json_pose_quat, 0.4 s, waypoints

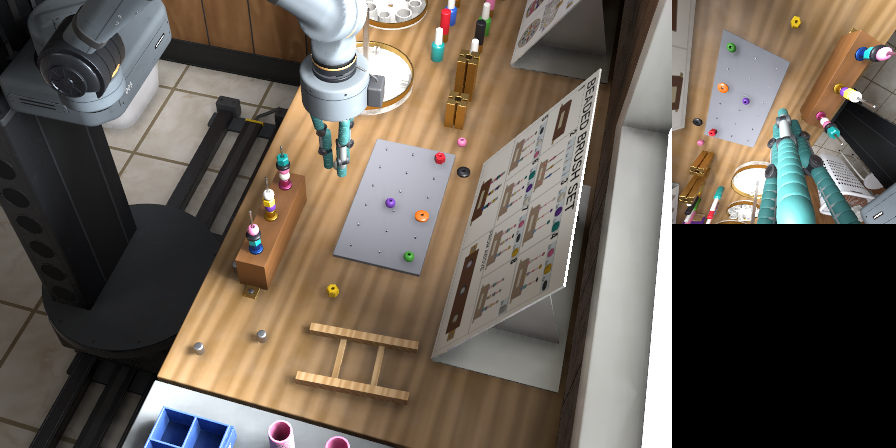R 562 -94 141, 1 1 -100, -41 -91 -1, 16. Base. Camera 838 -956 1122, -19 59 -78, 96 29 -2
{"arm": {"position": [0.562, -0.094, 0.141], "rotation": [0.004, -0.978, 0.208, -0.003], "gripper": 0.016}, "base": [0.000, 0.000, 0.000]}

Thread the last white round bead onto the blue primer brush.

{"arm": {"position": [0.481, -0.223, 0.196], "rotation": [0.002, -0.978, 0.208, 0.002], "gripper": 0.013}}
